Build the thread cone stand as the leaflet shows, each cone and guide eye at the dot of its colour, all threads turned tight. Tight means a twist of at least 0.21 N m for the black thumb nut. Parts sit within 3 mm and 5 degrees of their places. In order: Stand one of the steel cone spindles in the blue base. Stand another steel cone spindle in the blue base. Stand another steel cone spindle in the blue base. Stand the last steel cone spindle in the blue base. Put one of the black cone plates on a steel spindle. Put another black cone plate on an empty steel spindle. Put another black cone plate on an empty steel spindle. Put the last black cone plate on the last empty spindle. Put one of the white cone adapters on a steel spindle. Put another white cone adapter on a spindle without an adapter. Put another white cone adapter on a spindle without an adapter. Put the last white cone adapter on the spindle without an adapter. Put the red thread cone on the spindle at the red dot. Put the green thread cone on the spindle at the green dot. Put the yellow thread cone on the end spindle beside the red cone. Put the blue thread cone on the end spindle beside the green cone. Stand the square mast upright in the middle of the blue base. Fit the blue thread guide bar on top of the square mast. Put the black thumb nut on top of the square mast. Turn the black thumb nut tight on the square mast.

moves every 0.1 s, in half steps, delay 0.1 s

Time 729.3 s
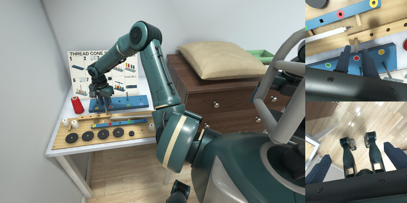C542 R615587352500600500587500450110e672545305 L446639399501600500406501533024e499538374

L500532500
L500518500
hold
hold
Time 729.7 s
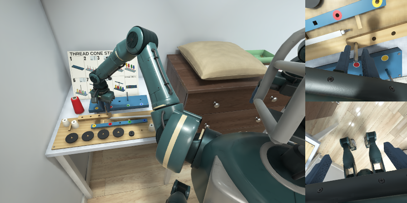C542 R615587352500600500587500450110e672545305 L446646399501600499406501533024e497542376

L500500500500500500476
hold
hold
hold
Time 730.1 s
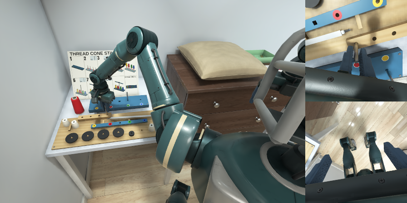C542 R615587352500600500587500450110e672545305 L446646399501600500406501533010e497542376

hold
hold
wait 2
L500478500
L504454502
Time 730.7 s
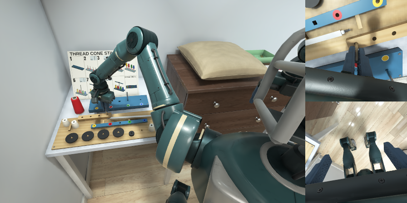C542 R615587352500600500587500450110e672545305 L446646399501600500406501533007e497542376

L521440517500496500500
L543444535500492500500e550476498
L566466555500490500500e559488508
L583492566500486500500e564504520
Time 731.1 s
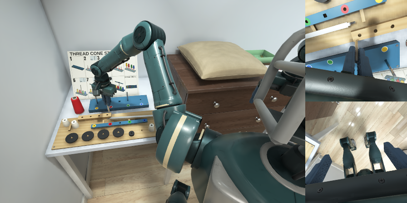C542 R615587352500600500587500450110e672545305 L450636403501600500405501531007e504537375

L591508570500484500500e566516525
L591510572500486500500e566520525
L591508572500486500500e564524524
L591508570500486500500
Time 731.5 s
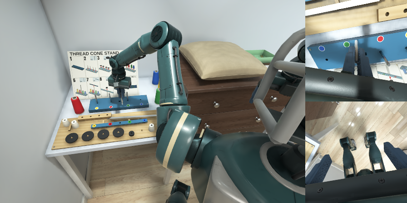C542 R615587353500600500587500450110e672545305 L468636417500600499402500521007e518539379

L587510570500486498500
L581510564502486498500
L560518548502490500500
L536522528500494500500
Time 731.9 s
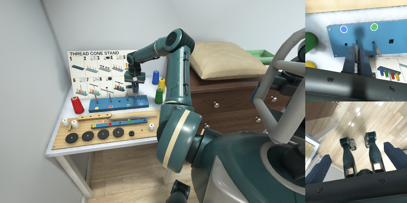C542 R615587353500600500587500450110e672545305 L486638432500600499401500510007e530546384

L515518513
hold
L500500500
hold
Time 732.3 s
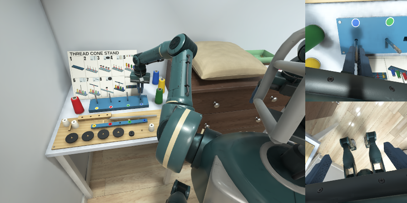C542 R615587353500600500587500450110e672545305 L491641436500600499400500508007e533550386

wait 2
L500502500
L500506500502500500500
L500510500
L498510500e494498498
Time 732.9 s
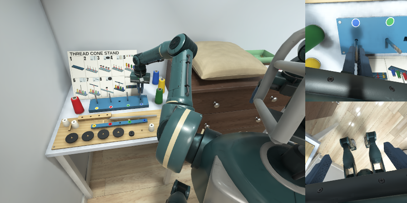C542 R615587352500600500587500450110e672545305 L491641436500600499400500508007e533550386

L500510500
L500510500
L500510500
L500510500
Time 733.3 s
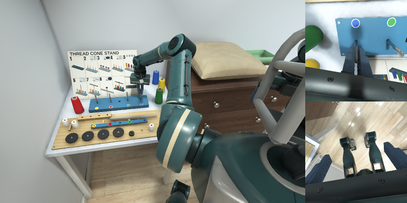C542 R615587352500600500587500450110e672545305 L491644436500600500400500508007e532550386

L500510500
L500510500
L500510500
L500510500
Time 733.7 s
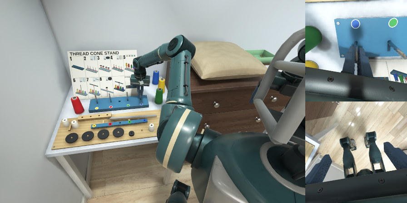C542 R615587352500600500587500450110e672545305 L491646436500600500400500508007e532551387

L500508500
L500504500
hold
hold
L500500500500500500513
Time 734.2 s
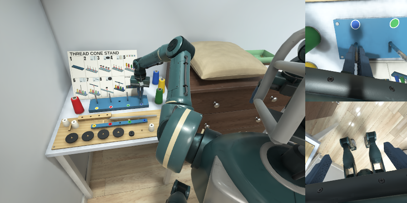C542 R615587352500600500587500450110e672545305 L491647435500600500400500508007e532552387

hold
hold
hold
L500490500
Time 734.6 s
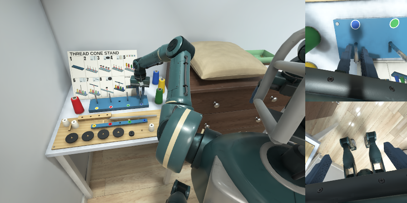C542 R615587352500600500587500450110e672545305 L491647435500600500400500508020e532552387

L500470500
L498444496
L495420492e504456474
L482430473500504500500
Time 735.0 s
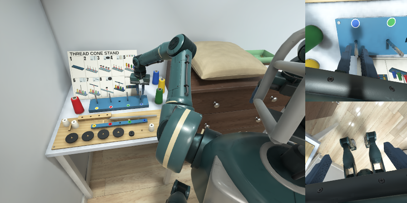C542 R615587353500600500587500450110e672545305 L490641435500600500400500508020e533549385

L462466443500506500500
L446504420500508500540
L443520410500510500540e464466478
L443524410498510500540e454468479
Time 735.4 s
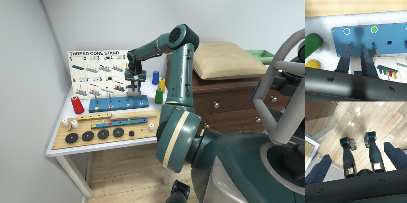C542 R615587352500600500587500450110e672545305 L484633425500600500401500512026e530540380

L443524410498510500532e448474480
L442526412498510500500e446478480
L442526412500510500500e442482478
L444524412500510502500e438484476
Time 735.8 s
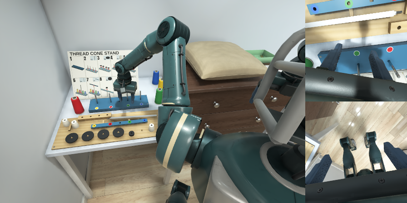C542 R615588352500600500587500450110e672545305 L472638406501600500402501519062e520534375

L443524410500510502500
L443524410498510500500
L441526410498510500500
L444526414500508500500
